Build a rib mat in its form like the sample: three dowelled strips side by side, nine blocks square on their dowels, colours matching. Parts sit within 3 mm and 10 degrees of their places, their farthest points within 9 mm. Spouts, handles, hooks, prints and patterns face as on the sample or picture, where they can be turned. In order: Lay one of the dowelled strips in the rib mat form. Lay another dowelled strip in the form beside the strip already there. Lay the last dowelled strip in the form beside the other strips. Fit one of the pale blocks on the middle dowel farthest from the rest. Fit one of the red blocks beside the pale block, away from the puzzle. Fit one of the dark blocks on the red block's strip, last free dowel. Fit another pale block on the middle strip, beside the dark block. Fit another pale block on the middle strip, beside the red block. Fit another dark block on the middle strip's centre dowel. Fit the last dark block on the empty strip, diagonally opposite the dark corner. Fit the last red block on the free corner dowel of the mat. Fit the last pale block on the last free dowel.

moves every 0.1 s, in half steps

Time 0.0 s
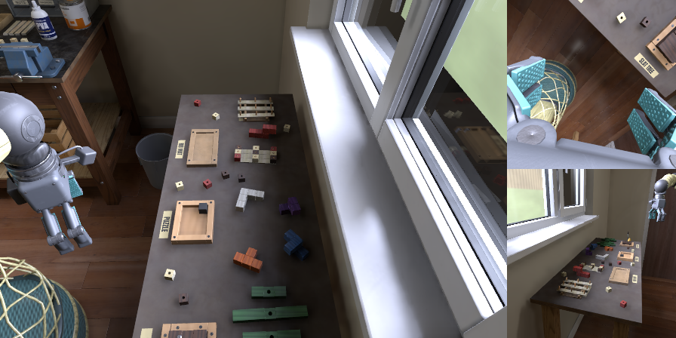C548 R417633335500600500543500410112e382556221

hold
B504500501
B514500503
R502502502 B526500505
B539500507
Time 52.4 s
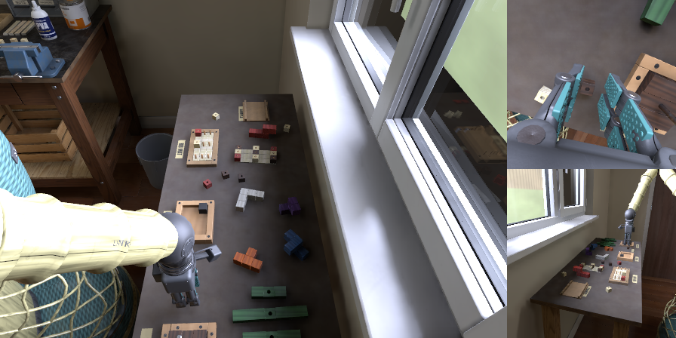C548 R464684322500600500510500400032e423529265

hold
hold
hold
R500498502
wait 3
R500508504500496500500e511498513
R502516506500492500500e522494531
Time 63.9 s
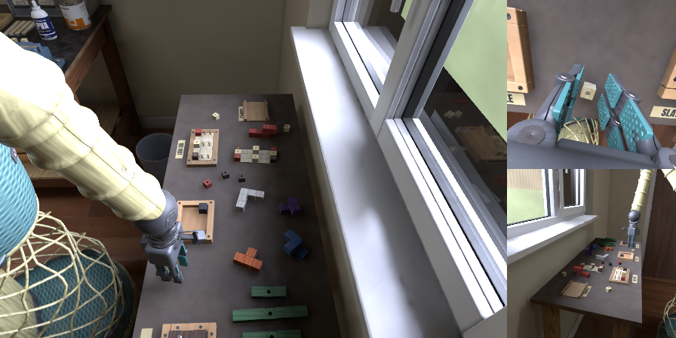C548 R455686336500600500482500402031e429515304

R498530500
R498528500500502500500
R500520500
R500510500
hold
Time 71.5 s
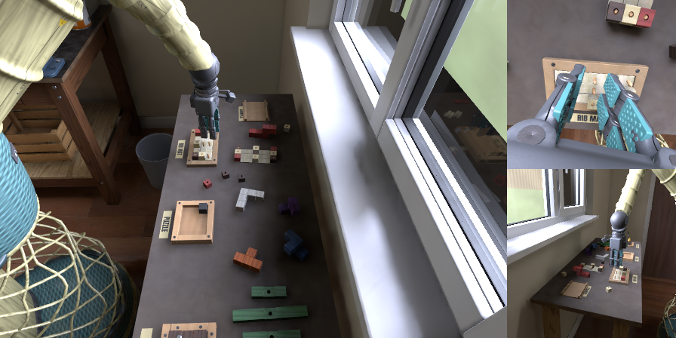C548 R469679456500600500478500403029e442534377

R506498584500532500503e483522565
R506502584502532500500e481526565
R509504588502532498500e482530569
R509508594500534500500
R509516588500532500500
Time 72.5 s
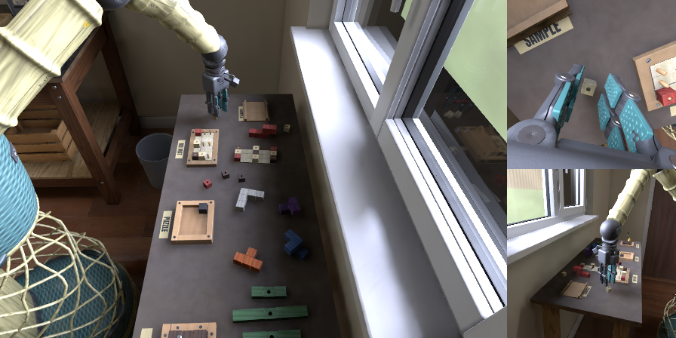C548 R472684491500600500437500422032e435550406

R500500498500500500500
hold
hold
R502508500
R504518498
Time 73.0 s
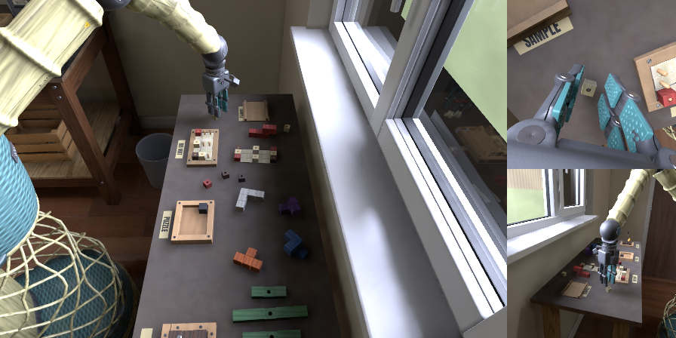C548 R472685491500600500437500422032e435550406

R502526498
R502528498
R500526498e510518503
R500522500
R500512500
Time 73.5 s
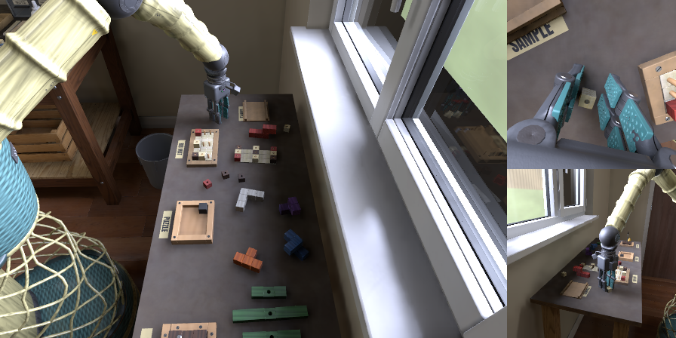C548 R473692490500600500437500422032e437554408

hold
hold
R500500500500500500469
hold
hold
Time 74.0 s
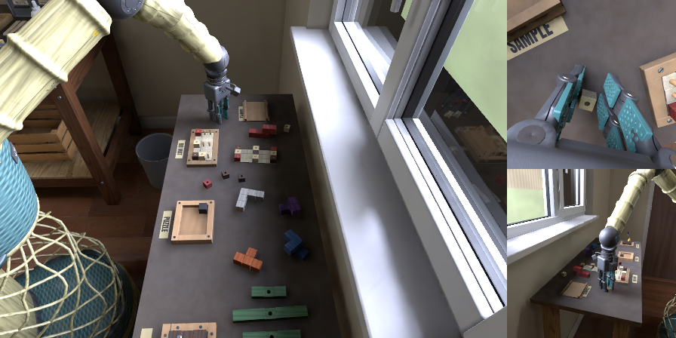C548 R473693490500600500437500422020e437555408

hold
hold
hold
R500486500
R500468498500498500500
R495448488500490500500
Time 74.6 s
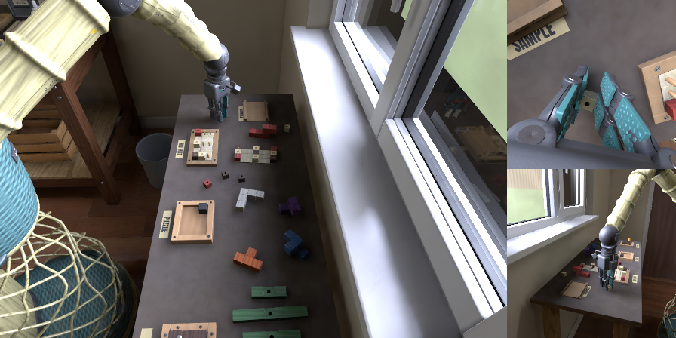C548 R473689490500600500437500422019e437553407

R493440476500482500500
R490452468500476500500
R490472466500470500500e514472457
R490486464500468500500e518482459
R490492464500470500500e516486463
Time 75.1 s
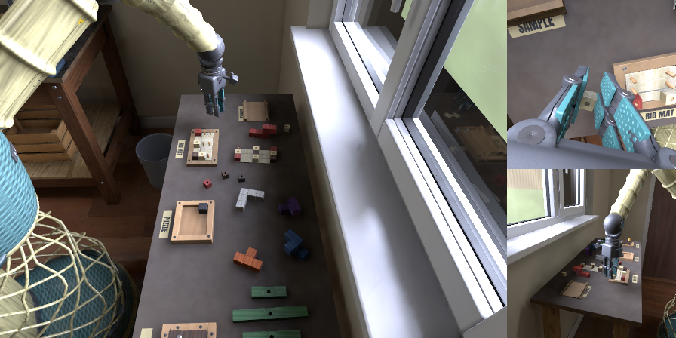C548 R470679482500600500457501410019e438543396

R490496464500470500500
R490496464498470500500
R490502460498468500500
R488506459500466500500
R488512463500468502500
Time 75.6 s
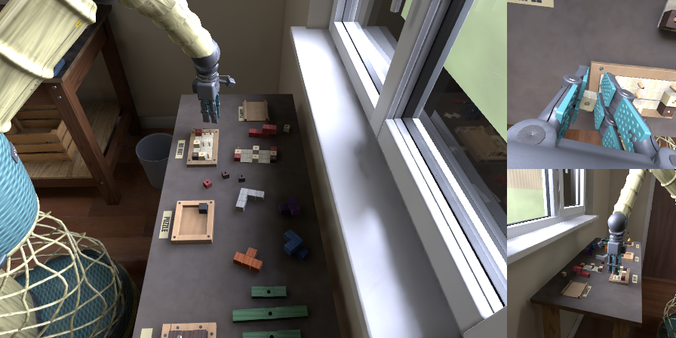C548 R468679472501600500486500401019e441540387

R490514468500472502500
R495516478500482500500
R495514486500490500500
R498508494498494500500
hold
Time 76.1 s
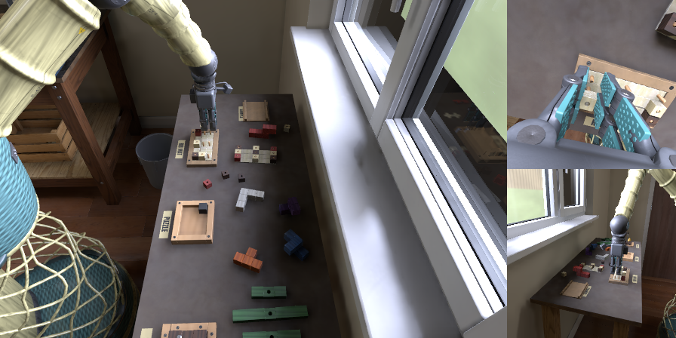C548 R466683467500600500502500400019e444540384

hold
hold
R498500500
R500504500e504504498
R500510498e506506500
R500512498e504506502
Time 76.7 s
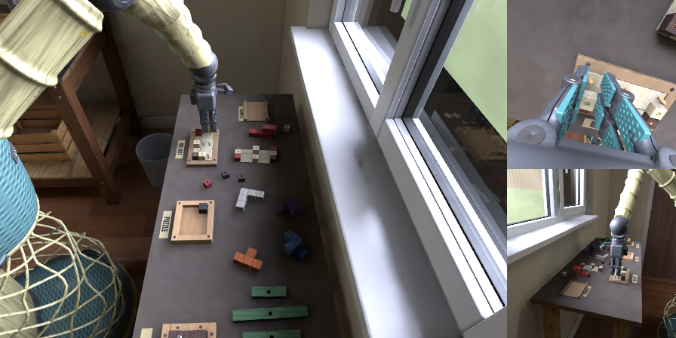C548 R466684466500600500502500400019e445541384

R500510500e502504504
R500508502e500504504
R500510500e500504504
R498512500e502506504
R498514500e502506506
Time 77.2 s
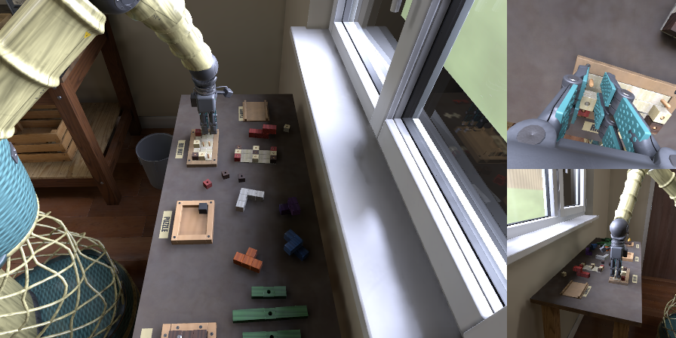C548 R466686467500600500502500400019e445543385

R500516500e500506506
R500518500e500506508
R500518500e500508508
R500518500500500498500e500506508
R498520498
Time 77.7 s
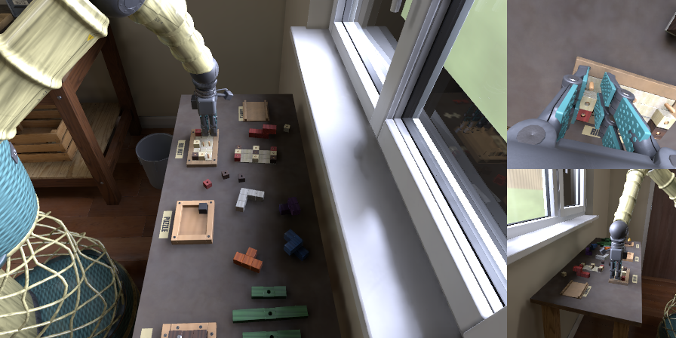C548 R466689467500600500502500400019e446544386

R500518498
R500514500
R500512500
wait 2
R500506500
R500500500
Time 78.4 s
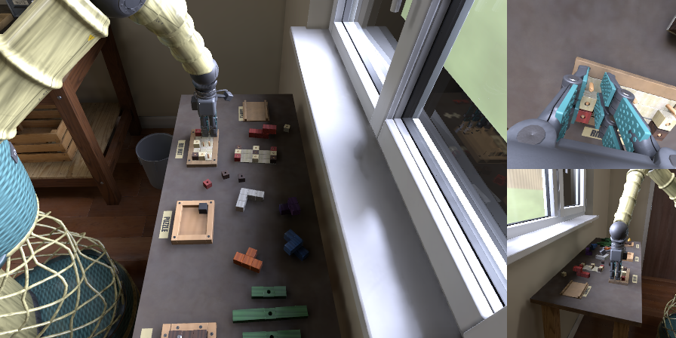C548 R466689467500600500502500400019e446545386

hold
R500500500500500500510
R500500500500500500509
hold
hold
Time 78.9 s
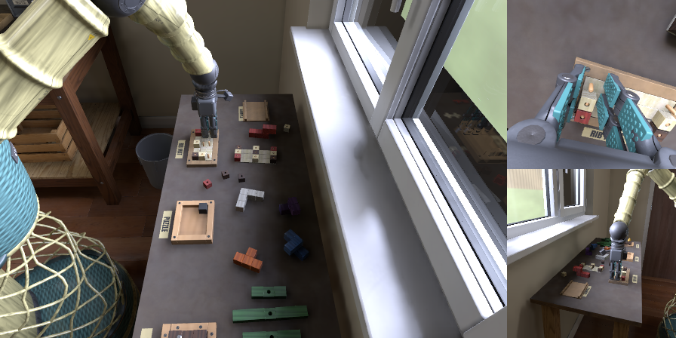C548 R466689467500600500502500400029e446544386

R500496500
R500484500
R502470496
R513456477500498500500
R530452454500496500500e511472439
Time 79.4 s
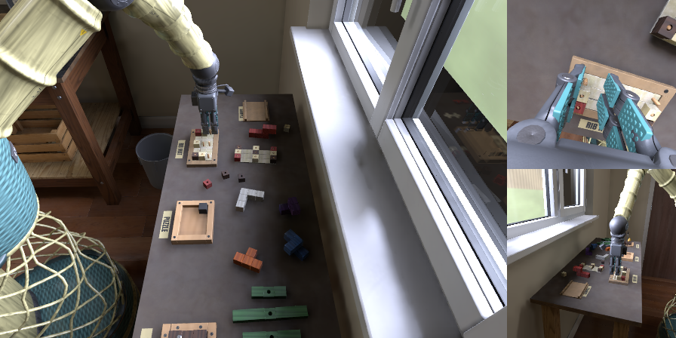C548 R468682464500600500503500400029e445541382

R543464436500494500500e520480427
R548484425500492500500e524490429
R550494425500492500500e524494431
R548496423500492500503e524498433
R550498423498494500503e522502433
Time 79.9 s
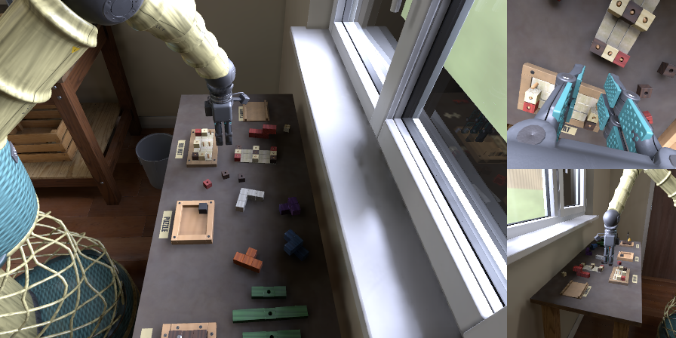C548 R481678443500600501510501400032e451537363

R550500423498494500500e522504433
R554504417500492500500e522506429
R556506415500490500500e522508427
R552514421500492498500e521514437
R543522438498494498500e518516453
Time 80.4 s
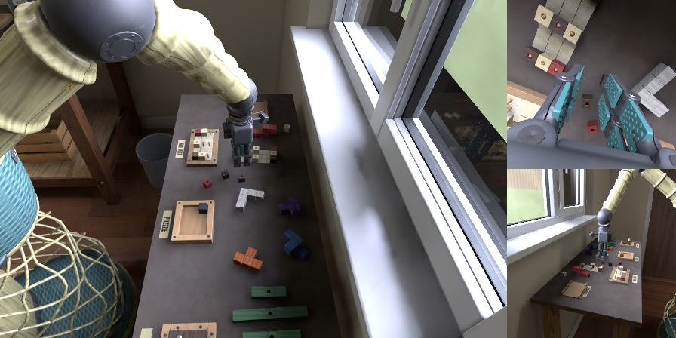C548 R495681422500600501517501401032e457540343

R528524458498496500500e515516473
R515520477e509512489
R506510492e504504498
hold
R498500500
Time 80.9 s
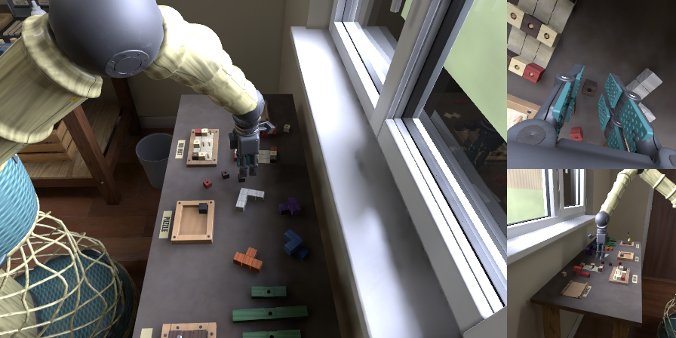C548 R498684417500600500518500402032e460543339

hold
R500500500
hold
R500504500
R502512500500504500500
R502522498500508500500
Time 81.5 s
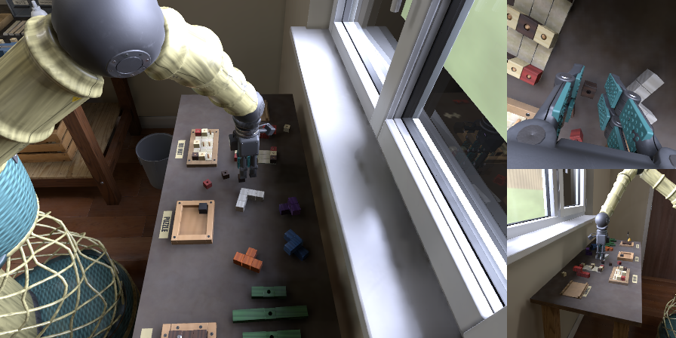C548 R498686417500600500516500401032e460543340

R502528498500508500500
R502528500
R500524502500502498500
R498516500
R498506500500500500500
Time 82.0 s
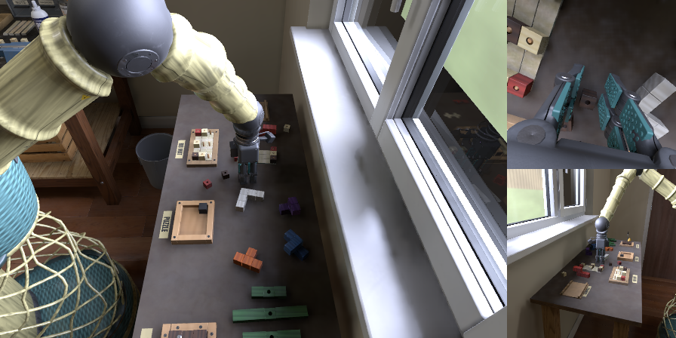C548 R498692417500600500513500401032e461545344

hold
hold
R500500500500500500469
hold
hold
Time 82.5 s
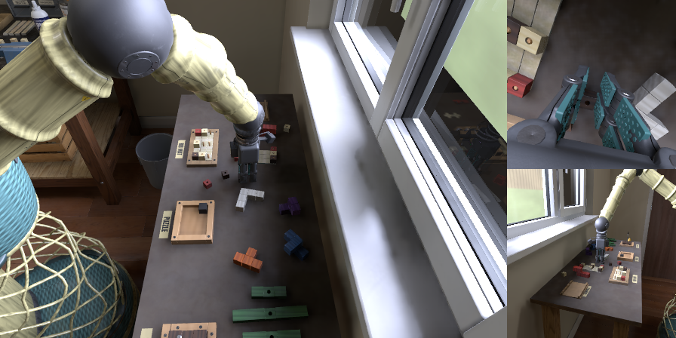C548 R498692417500600500513500401019e461546344

hold
hold
hold
R498484502
R496468504e491486486
R481448519500502500500e481474491
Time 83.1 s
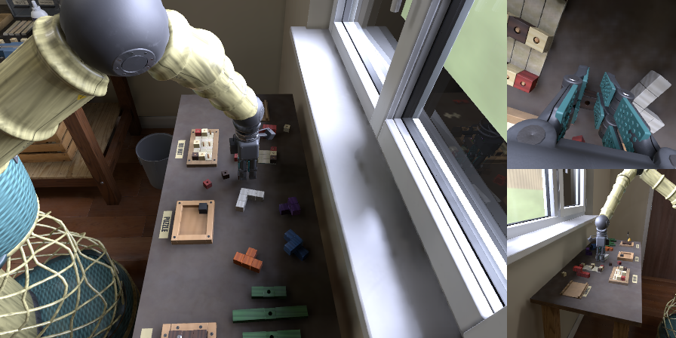C548 R498688417500600500513500401019e460544343

R466438536500504500500e472464507
R453450551500504500500e470464530
R445472559500506500500e474474543
R443488561500506500500e479484553
R443494561500506502500e479488555
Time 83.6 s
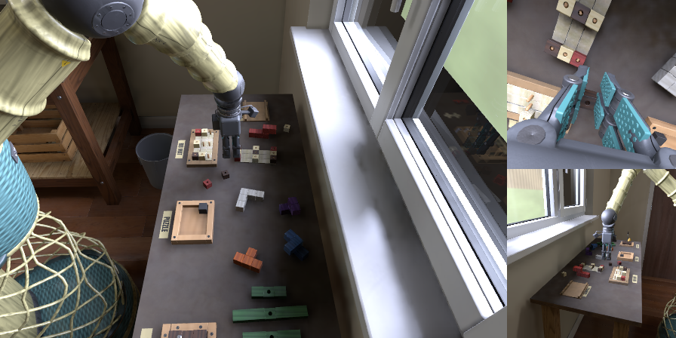C548 R485679432500600500508500400019e453536351

R436498569500506502500e475490563
R428502576500506500500e472492574
R432510572500506500500e472496572
R443516561500506500500e477504563
R462518542e486508545
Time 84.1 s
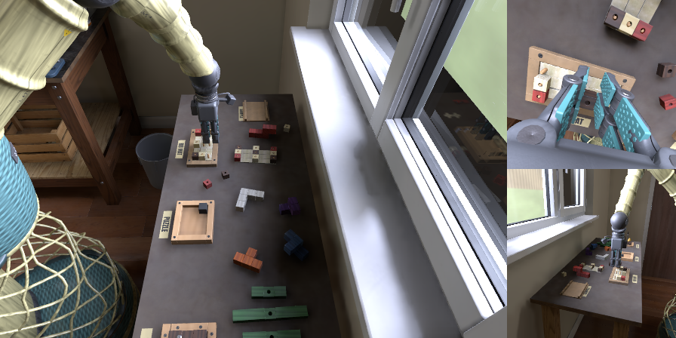C548 R468681450500600499502499400019e446535370

R477514525502502502500
R489506511
hold
hold
hold
R500500500
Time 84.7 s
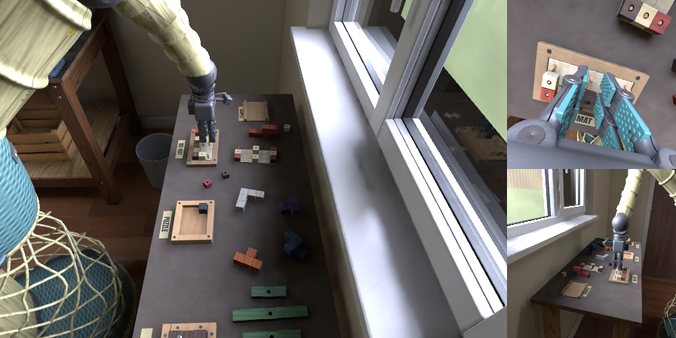C548 R466682452500600500502500400019e445536373

R500504500
R500510500
R500512500
R500510500
R500510500
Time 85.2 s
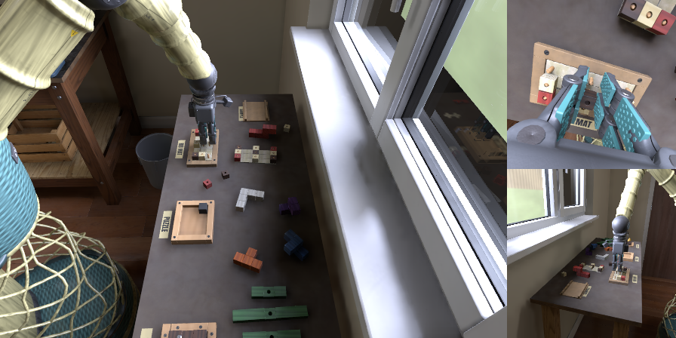C548 R466685452500600500502500400019e446537374

R500510500
R500512500
R500514500
R498516500500500498500
R498518500
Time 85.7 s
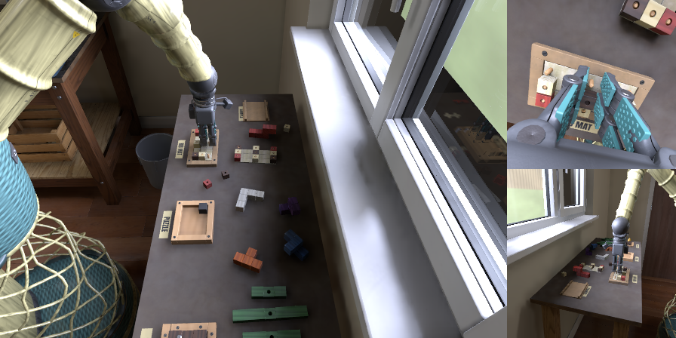C548 R466687452500600500502500400019e446538375

R500518500
R500520500
R500520500
R500518500
R500514500
hold
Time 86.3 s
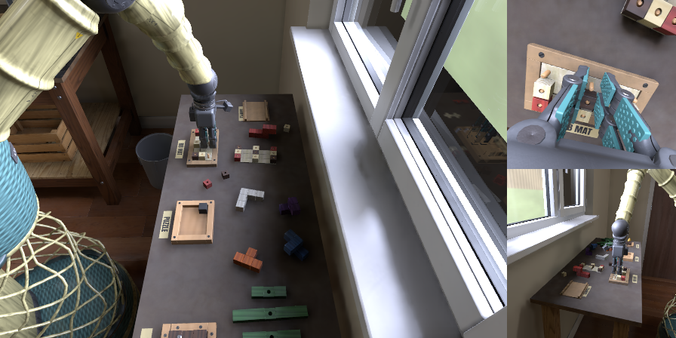C548 R466689452500600500502500400019e447539377

hold
R496506500
R494500500
R492500500
R496500500500500500510
R498500500500500500509
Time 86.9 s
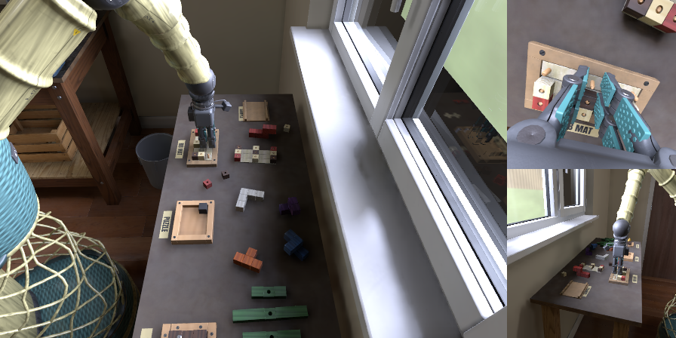C548 R465689452500600500502500400023e445538378

R500500500
hold
R502498500
R500484500
R502468496500498500500e503488476
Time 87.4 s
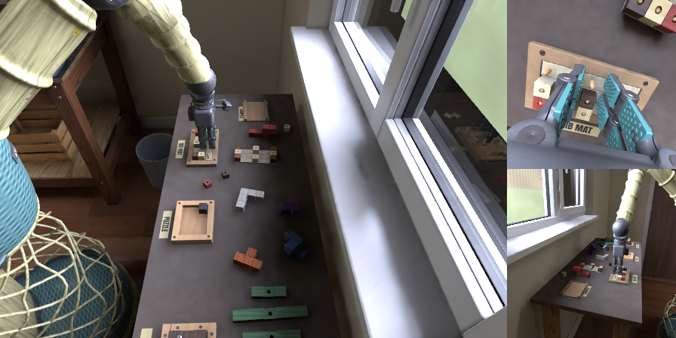C548 R466688452500600500502500400028e445538377

R515456475500490500500
R530454452500482500500
R535468444500478500500
R533486446500478500503
R543498436498472500500e534512424
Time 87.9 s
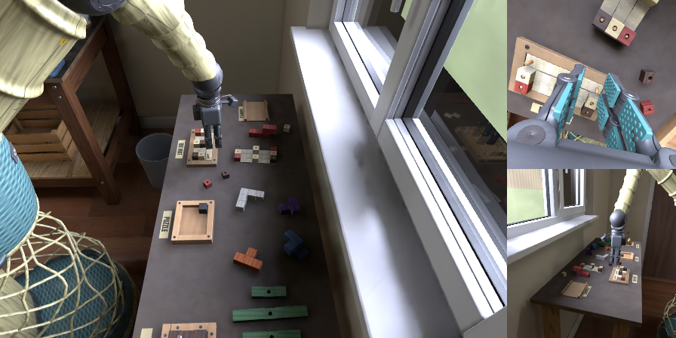C548 R472679441500600501517501401031e449534361

R554504419498466500500
R554514417500468500500
R542522432500474500500
R526524459500482500500e522524461
R515520479498490500500e515518481
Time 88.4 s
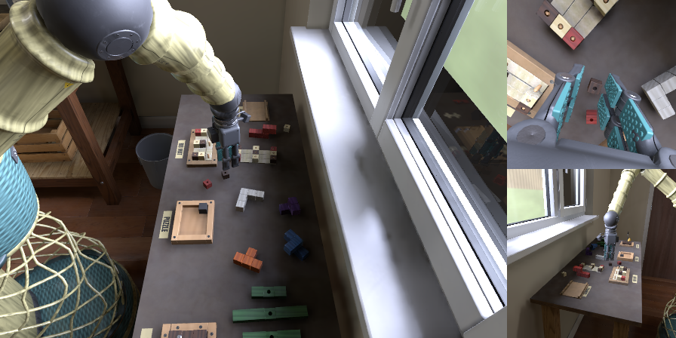C548 R484683423500600501542501409031e457540342

R507512490
R502502498500498498500
hold
hold
hold
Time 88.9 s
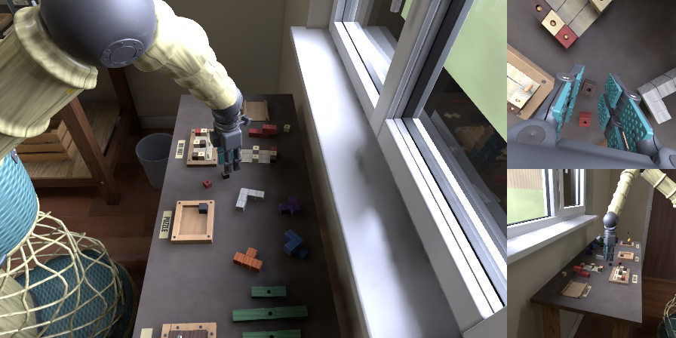C548 R485684421500600500544500410031e458541341

hold
R500500502
hold
hold
hold
R500508500500506500500
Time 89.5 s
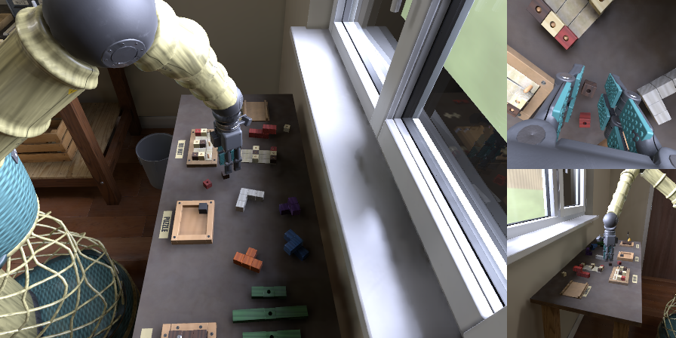C548 R485684422500600500544500410031e458541341

R500518500500510500500
R502526500500510500500
R502530500500508500500
R500528500
R500522500
